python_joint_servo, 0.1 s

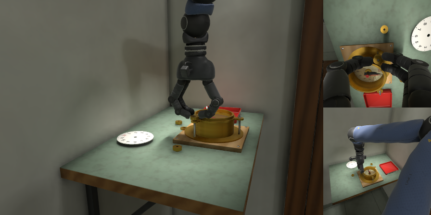R joints 124 15 -111 110 -68 27 146, 660 60 82, 0 0 -100, 78 62 0, 19, tips 0 -21 159, 15 20 160, -15 21 160. Torso joints 450. Base. Camera 41 374 279, 92 -31 -23, -33 -94 -3
arm.servo_j([2.171, 0.253, -1.931, 1.913, -1.193, 0.471, 2.541])
arm.gripper.move(0.019)
arm.move_thumb(0.000, -0.021, 0.159)
arm.move_index(0.015, 0.020, 0.160)
arm.move_middle(-0.015, 0.021, 0.160)
torso.move(0.450)
base.move(0.000, 0.000, 0.000)

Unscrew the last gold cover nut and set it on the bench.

arm.servo_j([2.170, 0.254, -1.932, 1.915, -1.190, 0.469, 2.542])
arm.gripper.move(0.011)
arm.move_thumb(0.000, -0.017, 0.159)
arm.move_index(0.015, 0.014, 0.160)
arm.move_middle(-0.015, 0.015, 0.160)
torso.move(0.451)
